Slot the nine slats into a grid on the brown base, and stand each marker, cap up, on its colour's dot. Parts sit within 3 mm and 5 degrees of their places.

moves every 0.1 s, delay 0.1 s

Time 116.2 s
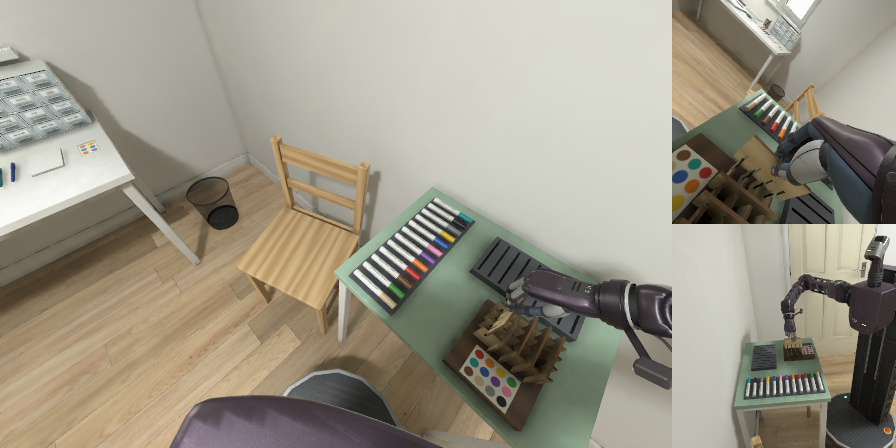C552 R583609288495600504429493571000t513534605i520546605m506545606r492536547l481535543e616554208

R500506499502496499500
R500506499
R499506500
R499506501500499500500
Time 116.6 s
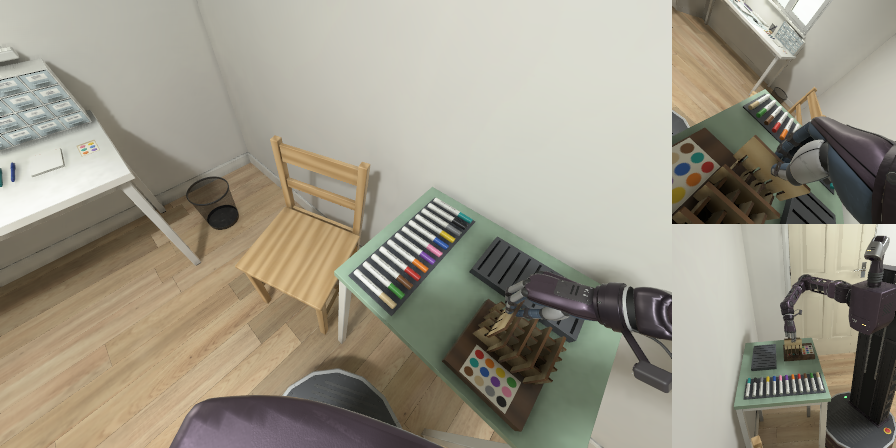C552 R583611288495600506426492567000t513534605i520546605m506545606r492536547l481535543e616554208

R499506501
R499507500
R499507500m499492496
R499506500
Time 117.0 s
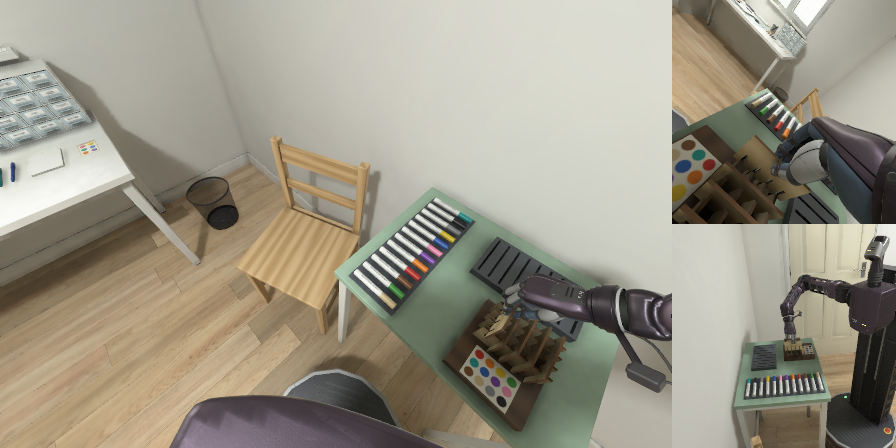C552 R583614288495600506426492567000t513534605i520546605m506545606r492536547l481535543e616554209

R499506500
R499506500
R499506500
R499506500
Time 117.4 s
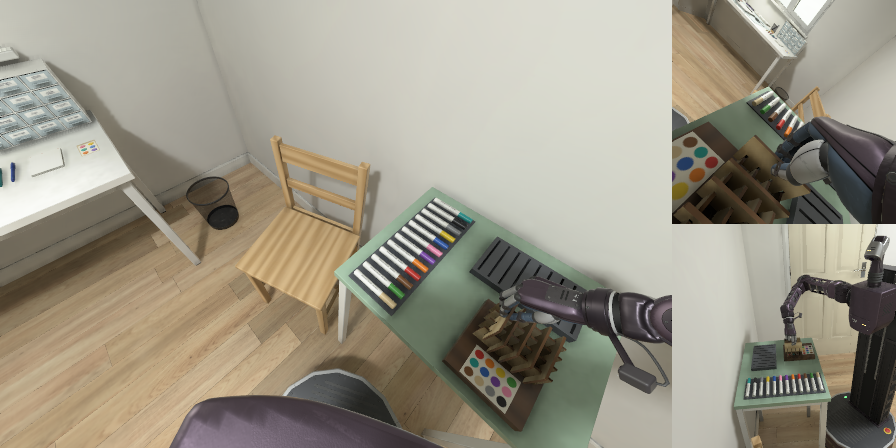C552 R583616288495600506426492567000t513534605i520546605m506545606r492536547l481535543e616554210

R499506500
R499507501
R499506501
R499506500
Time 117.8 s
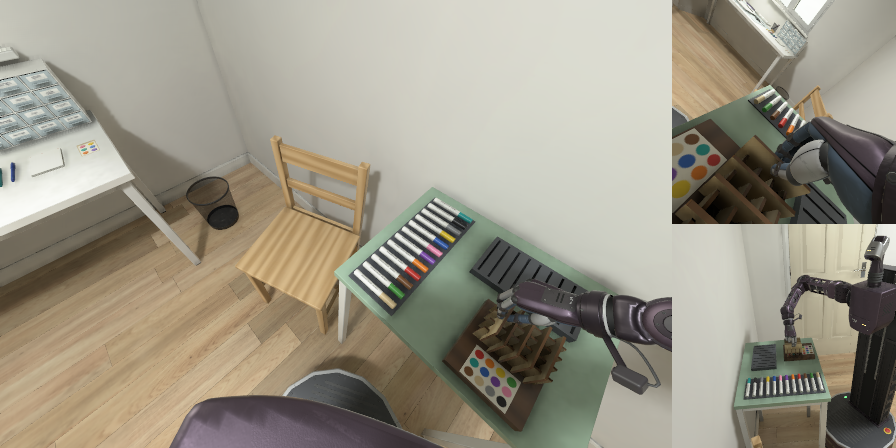C552 R583619288495600506426492567000t513534605i520546605m506545606r492536547l481535543e617555211

R499506500
R499506500
R499506500
R499505500
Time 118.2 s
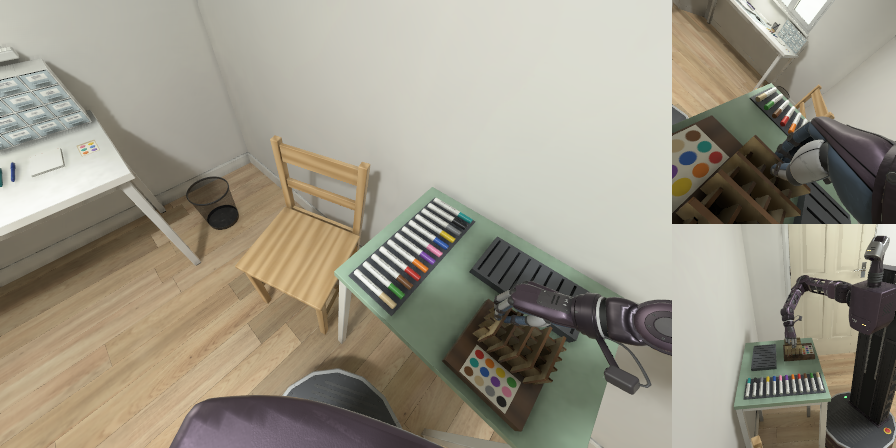C552 R583622288495600506426492567000t513534605i520546605m506545606r492536547l481535543e617555212

hold
hold
hold
Rt501509497i500496499m499494497
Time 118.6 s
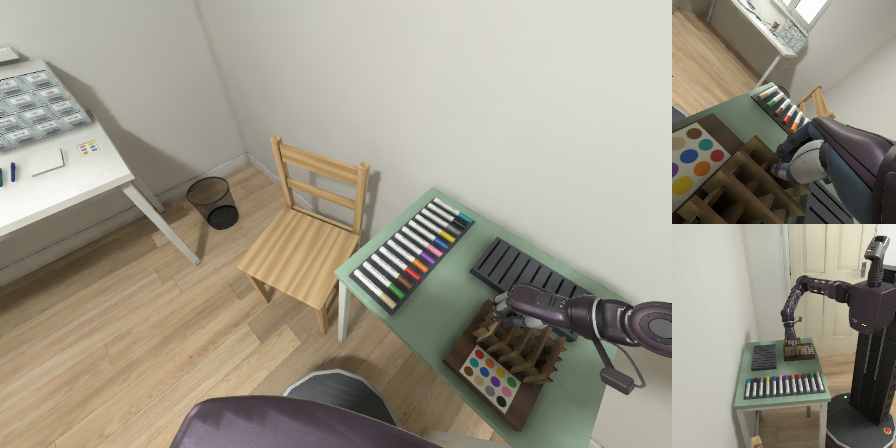C552 R583623288495600506426492567000t513534605i520546605m506545606r492536547l481535543e617555212

Rt500502500i500499500m500499500
Rt500499500i500502500m500502500
Rt500497500i500504500m500504500
Rt500494499i500506499m500508499r500500501l500500501
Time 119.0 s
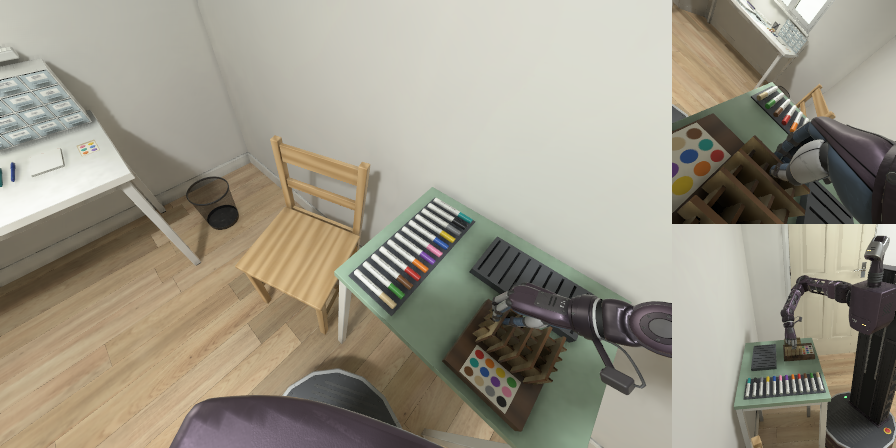C552 R583623288495600506426492567003t513532605i520548605m506546606r492536547l481535543e617555212

Ri500505500m500506499r500500503l501498502
Ri500502500m499503499r500499503l501498503
Rt499499500m499500500r500498505l501498503
Ri500499500r500499504l500500505
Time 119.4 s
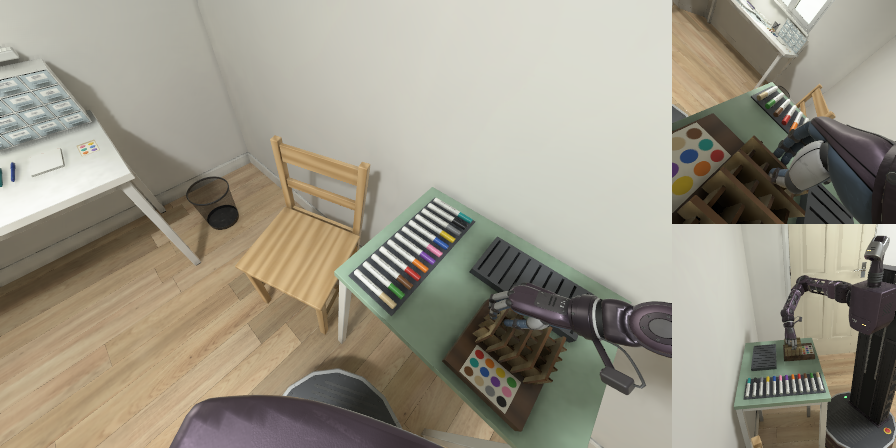C552 R583623288495600506426492567013t513527604i520552605m506552605r492535550l482533545e617555212

Rr500499504l500501503
Rr500500502l500500502
Rr500500502l500500501
Rt500499500
R499499500
R497491501500501501500
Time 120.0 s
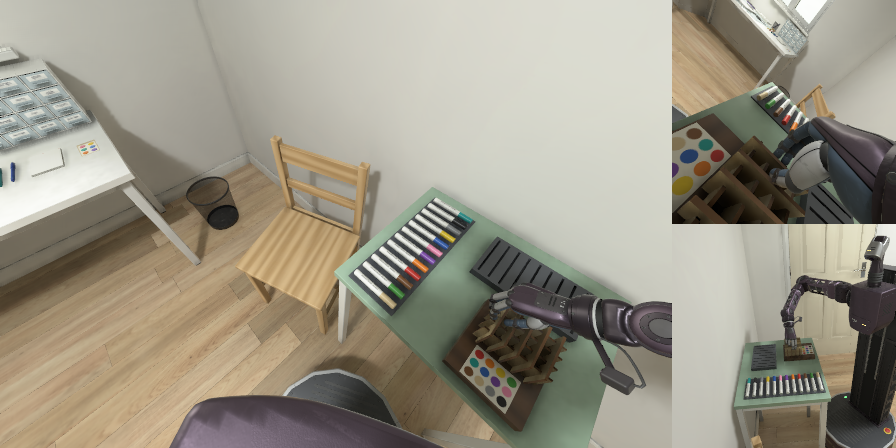C552 R583623288495600506426492567012t513527604i520552605m505552605r492534555l482533550e617555212

R494478503500503501500
R483468512500510504500
R469465523499518508500
R458467531498524511500
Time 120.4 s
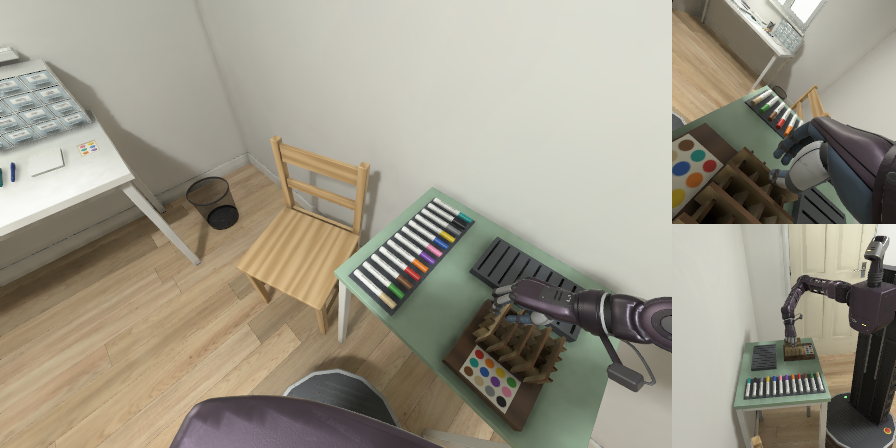C552 R581616289493600506429491570013t512527604i520552605m505552605r492534555l482533550e616554211

R453467534498526512500e505494532
R452467534498527513500
R452466534499528513500
R452467533499529513500e498492552
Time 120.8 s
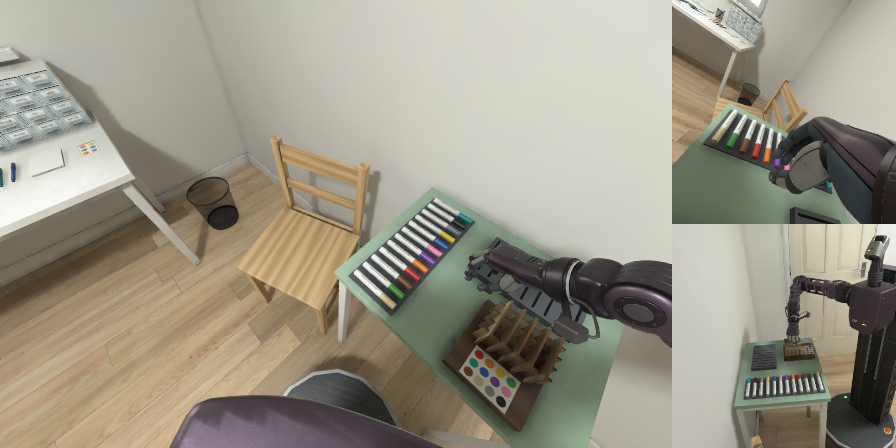C552 R562603302480598508461484591013t512527604i520552605m505552605r492534555l482533550e618553226

R452467533499529513500e494489560
R452466534499529514500e488488566
R451466534499529514500e481488571
R452467533499528513500e471487573
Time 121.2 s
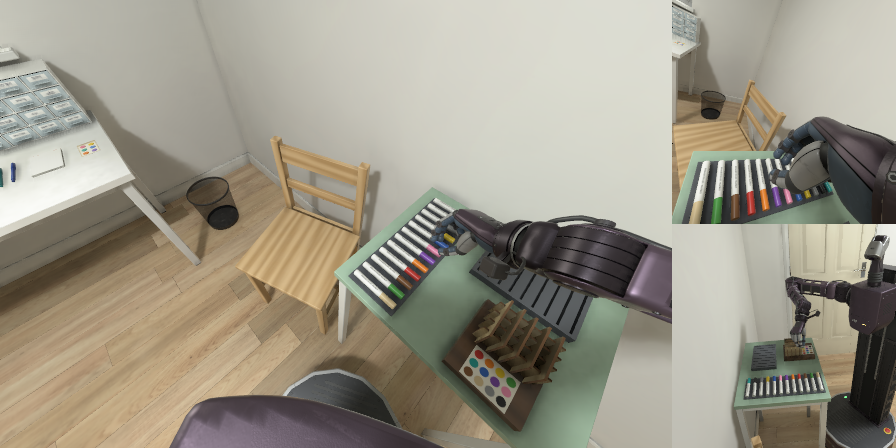C552 R544590315468593516498483598013t512527604i520552605m505552605r492534555l482533550e614548251

R452466533499528513500e462479572
R451467533499528513500e453465567
R451468533499528513500e444448557
R451467532499528512500e434437546
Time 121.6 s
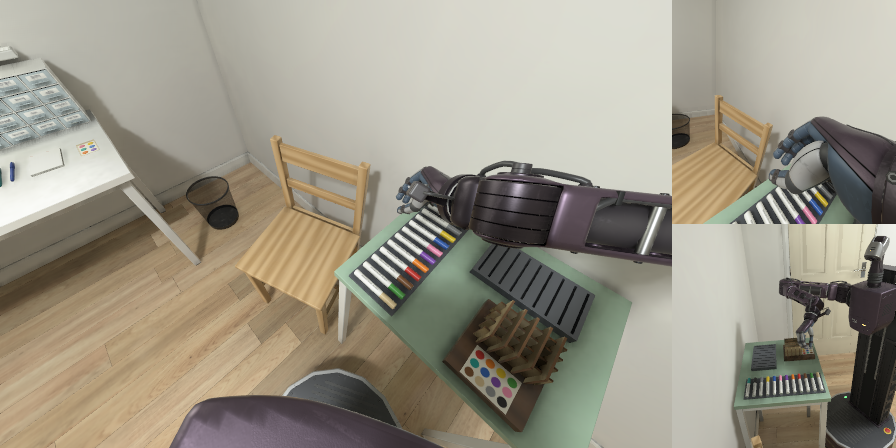C552 R528578326461588525531487594013t512527604i520552605m505552605r492534555l482533550e602541271

R452467531498527512500e429434532
R457470527499525511500e432442519
R463474524499521510500e439454510
R476483515500514506500e459472503
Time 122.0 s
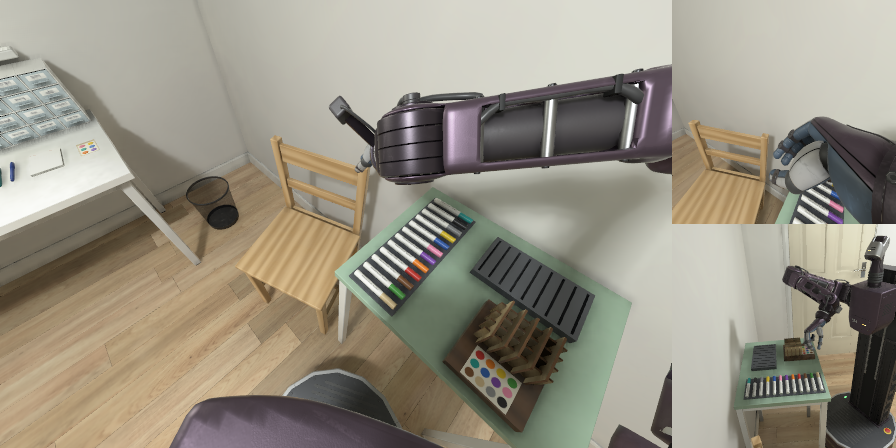C552 R509565339459582539566497575013t512527604i520552605m505552605r492534555l482533550e572514285

R488492507e480487501
hold
hold
R500500499
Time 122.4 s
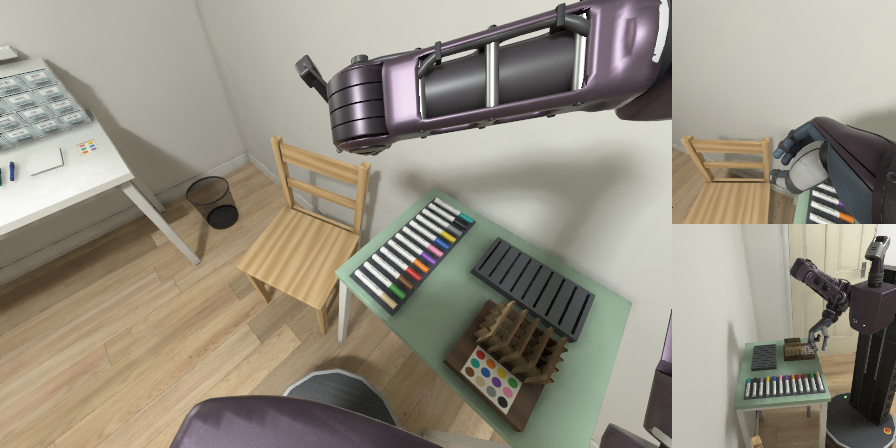C552 R505562343459581543572500569013t512527604i520552605m505552605r492534555l482533550e567510285

R499499499500500500500
hold
Rt500498501i500503501m500499499
Rt500489502i499514503m499491492
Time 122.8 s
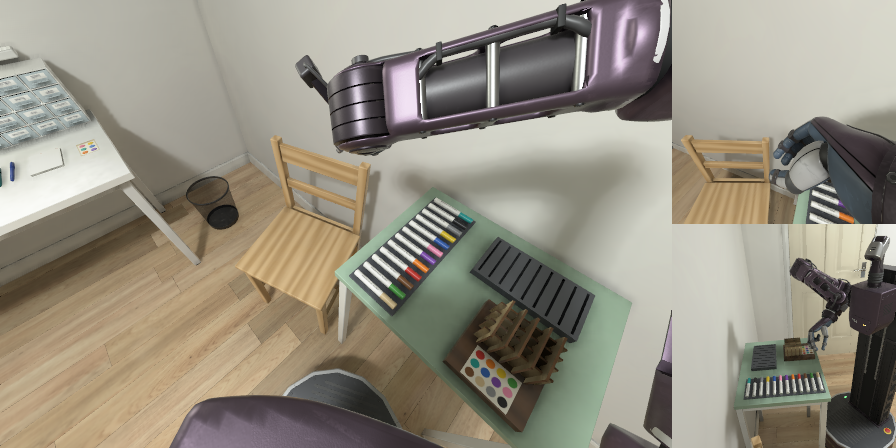C552 R505562342459581543572500569013t512527604i520552605m505552605r492534555l482533550e567510285

Rt500476502i497526502m499485477
Rt500469499i494530498m500486465
Rt500474497i494522496m501495472
Rm501499485
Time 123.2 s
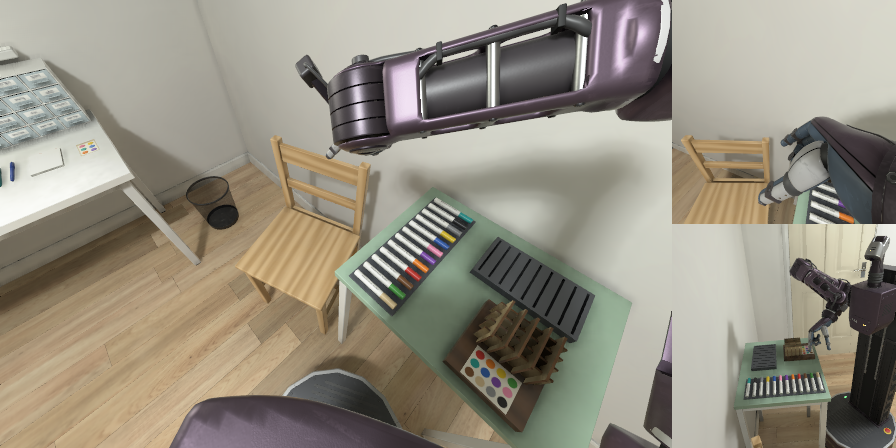C552 R505562342459581543572500569046t512500606i516582606m504535574r492534555l482533550e567510285

Rm500499495
Rm500500496
hold
Rm500501497 B500499500
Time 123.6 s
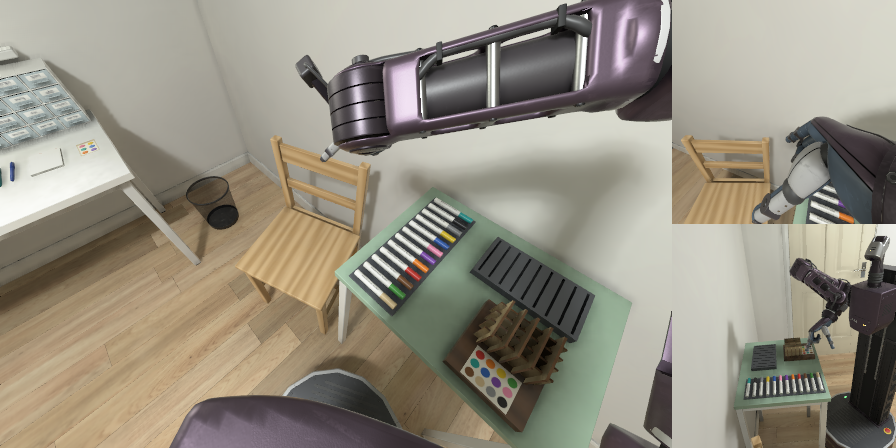C552 R505562342459581543572500569059t512490603i513587604m505536564r492534555l482533550e567510285

B496493500
B490482500
B483469500
B477458500
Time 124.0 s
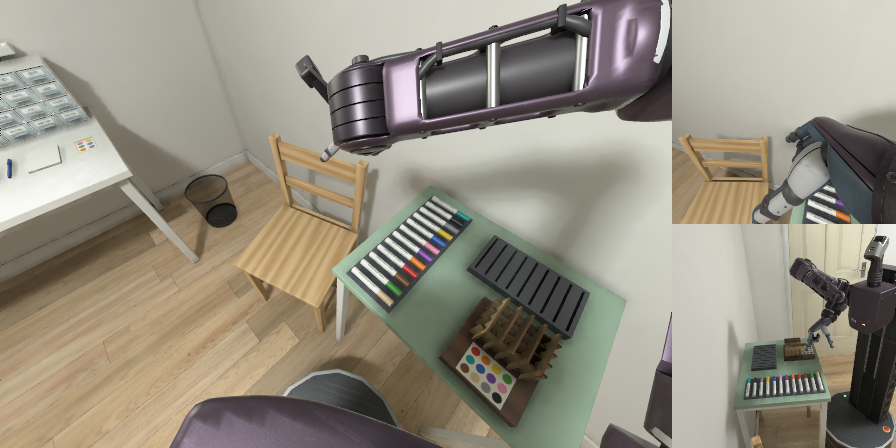C552 R505562342459581542572500569060t512490603i513587604m505536562r492534555l482533550e567510285

B472450500
B470446500
B470445500
B472449501
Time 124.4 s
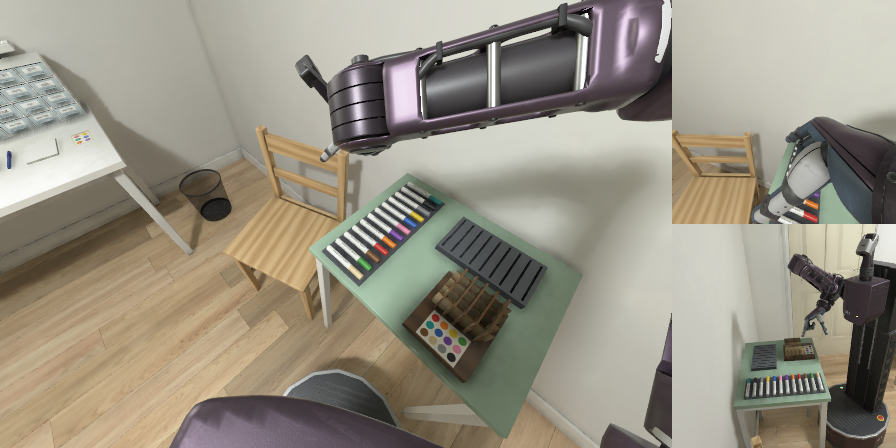C552 R505562342459581543572500569060t512490603i513587604m505536562r492534555l482533550e567510286

R498501501 B475455501
B481466500
B488478500
hold
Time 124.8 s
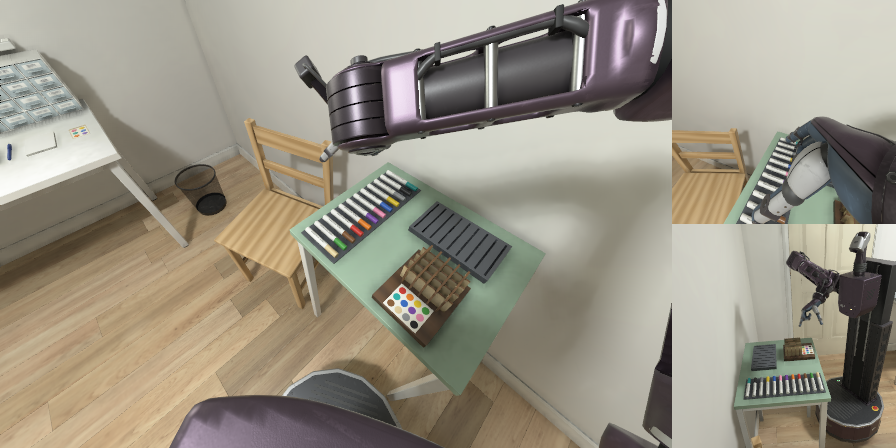C552 R504562343459580543572500569060t512490603i513587604m505536562r492534555l482533550e565510288

hold
hold
hold
hold
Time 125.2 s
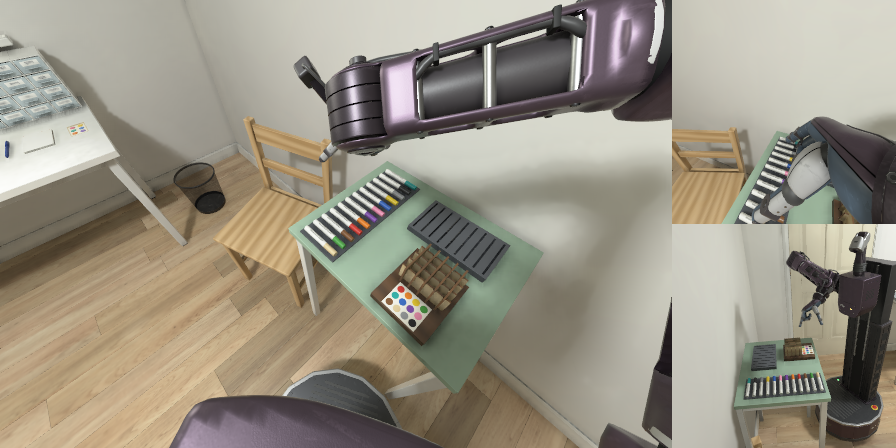C552 R505562342459581542572500569060t512490603i513587604m505536562r492534555l482533550e567510285

hold
hold
hold
hold
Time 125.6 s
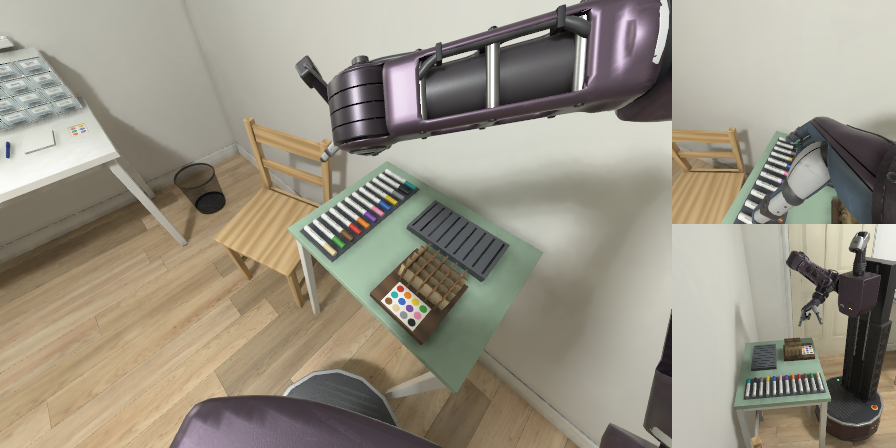C552 R505562342459581543572500569060t512490603i513587604m505536562r492534555l482533550e567510285

R499500499
R499503499e500504500
R499510499e500510500
R499517500e500517500
R499523500e500522501
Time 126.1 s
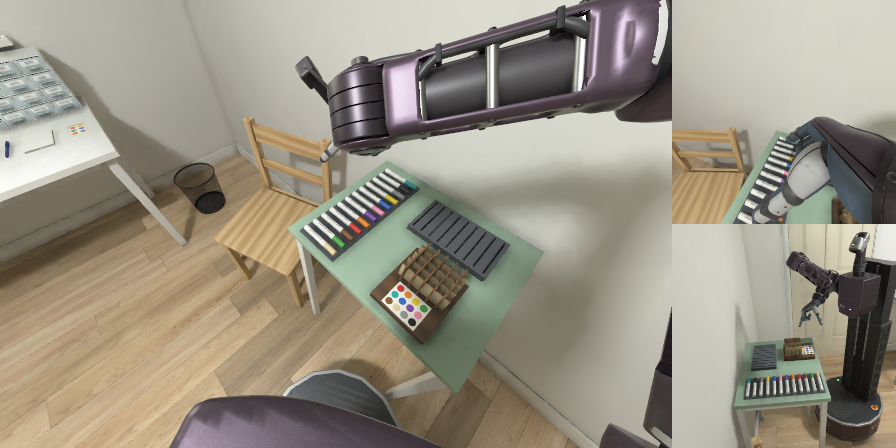C552 R505562342459581543572500569060t512490603i513587604m505536562r492534555l482533550e567510286

R499528500e500526502
R499528499e500526502
R499525499e500524501
R499521499e500522500
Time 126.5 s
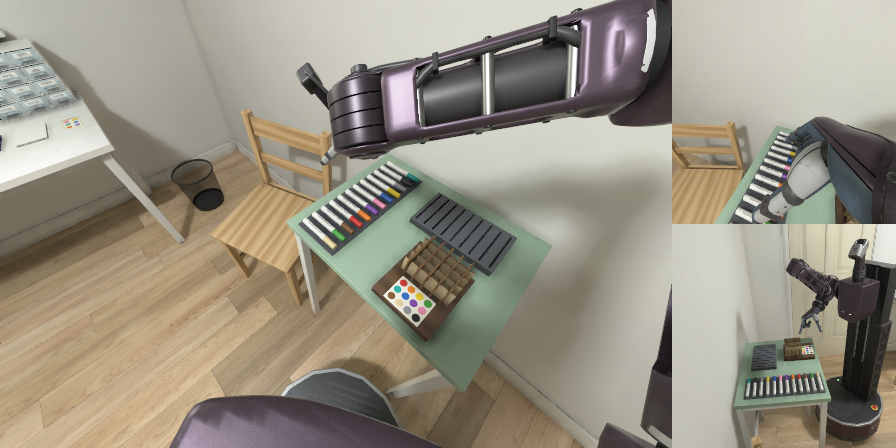C552 R505564342459581543572500569060t512490603i513587604m505536562r492534555l482533550e567512286

R499521499e500522500
R499521500e500522499
R499522500e500523499
R499524500e500525500
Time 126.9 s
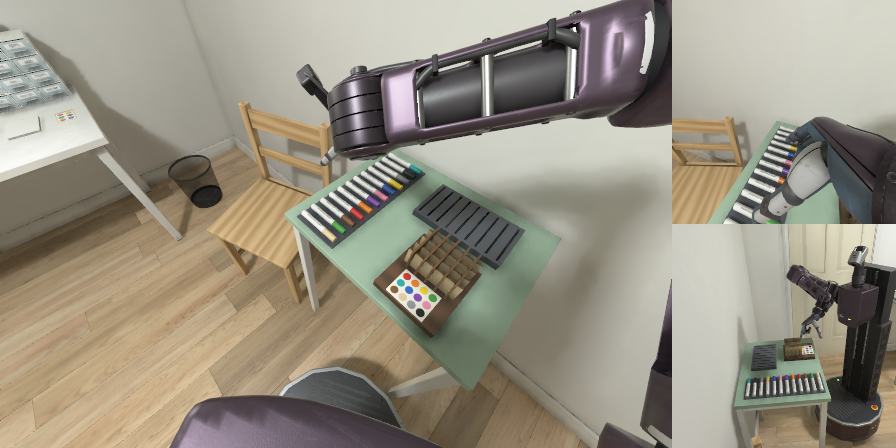C552 R505564342459581543572500569060t512490603i513587604m505536562r492534555l482533550e567512286

R499524499e500525500
R499525499e500525500
R499525499e500525500
R499525499e500524500
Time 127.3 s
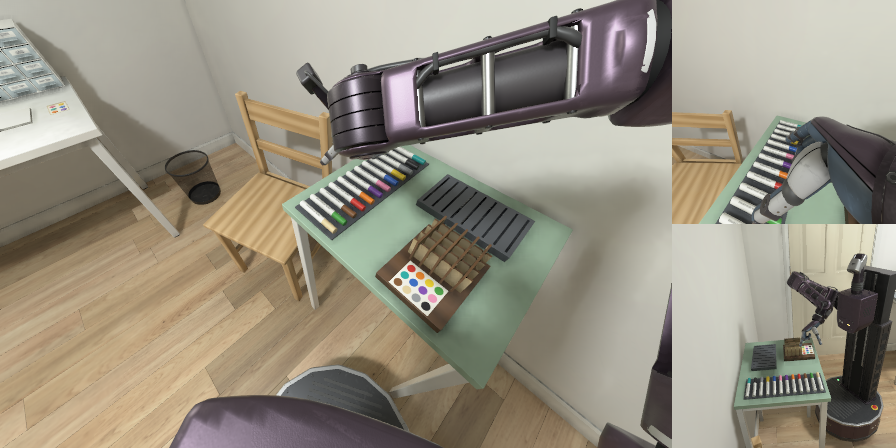C552 R505564342459581543572500569060t512490603i513587604m505536562r492534555l482533550e567512286

R499523500e500523500
R499520500e500522499
R499515500e500519497
R499508499
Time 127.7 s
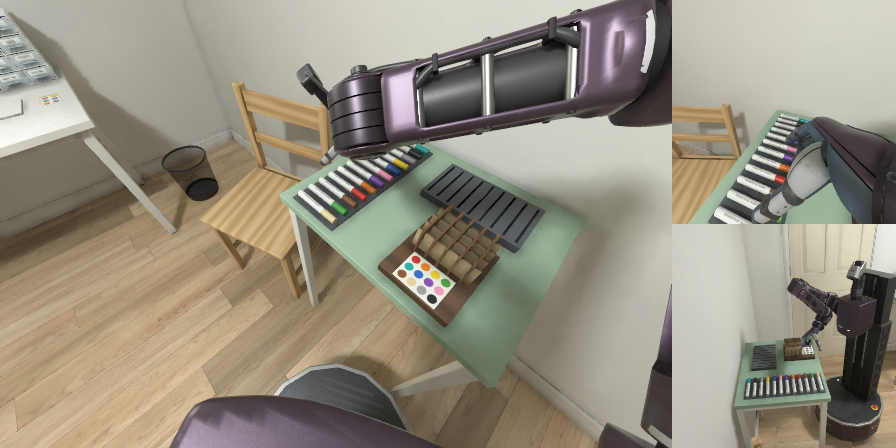C552 R505564342459581543572500569060t512490603i513587604m505536562r492534555l482533550e567511286

hold
hold
hold
hold
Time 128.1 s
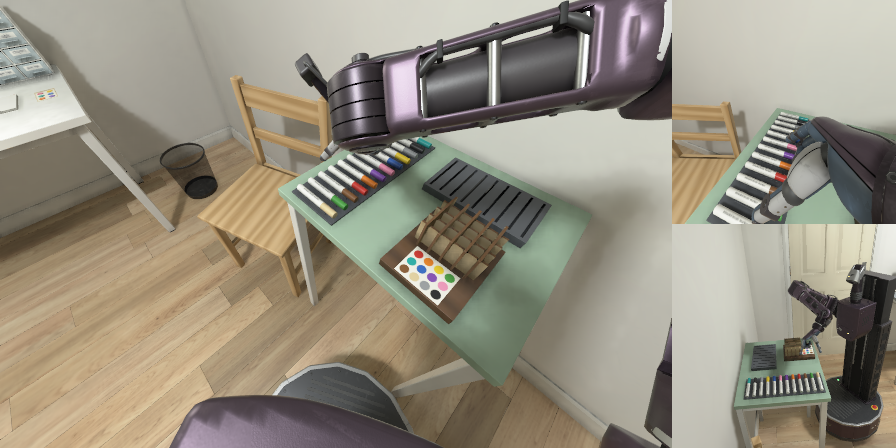C552 R505562342459581543572500569060t512490603i513587604m505536562r492534555l482533550e567510285

hold
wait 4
R499504499t500503501i499498501
R499508499t500517502i499488501e497498500
R499511499e495496500
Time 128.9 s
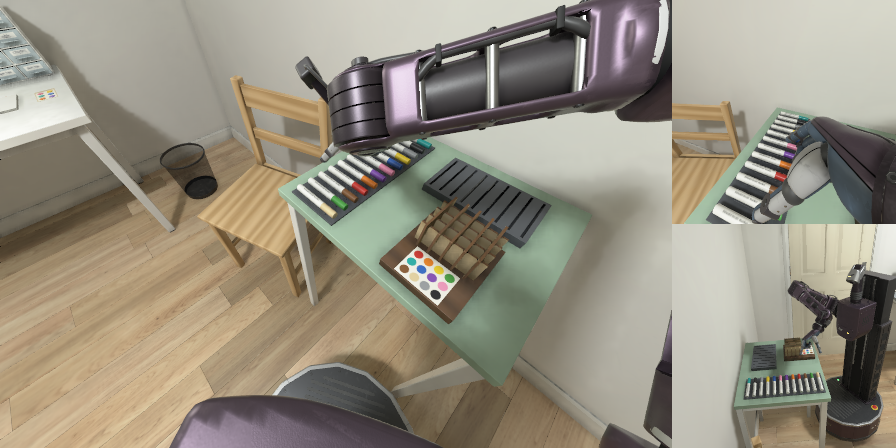C552 R505563342459581543572500569052t512495604i512583606m505536562r492534555l482533550e567510286

R499510499t500512500i500489500e494495499
R499511498t500508499i500490499e496500501
R499512498t500510500i500490500
R499515498t500512500i500488500
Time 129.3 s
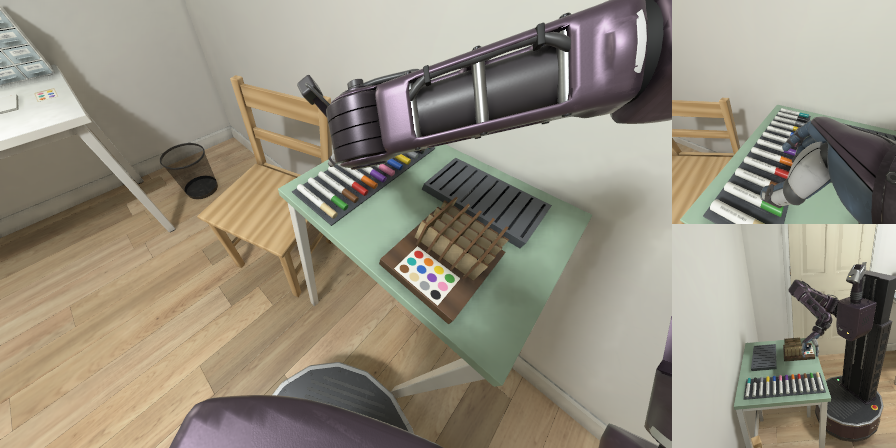C552 R505567342459581543572500569031t512509604i512569605m505536562r492534555l482533550e565509285

R499518499t500510500i500488500
R499520498t500508500i500494500
R499519498t500503500i500495500
R499519498t500499500i500498500
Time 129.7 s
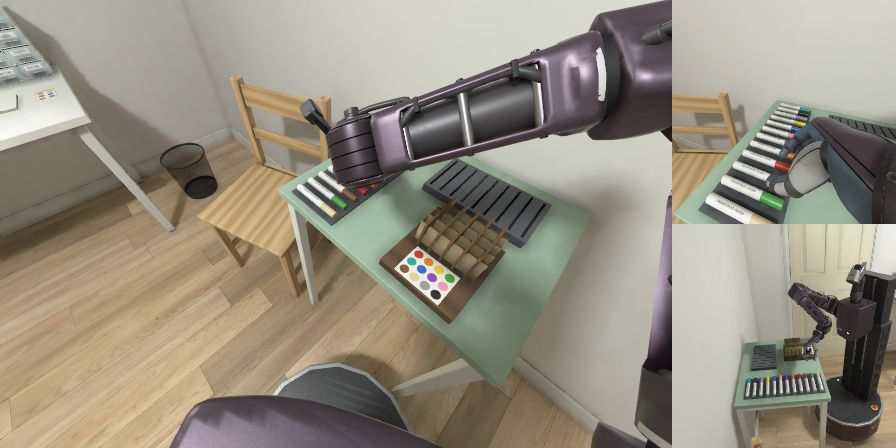C552 R505574341459581543572500569014t512521605i512558605m505536562r492534555l482533550e565513288

R499519498t501504499i501493499r500500499e496509507
R499520498t500501500i500499500r499500500e496509507
R499519498t500502500r499500500e496509506
R499520498r500500501
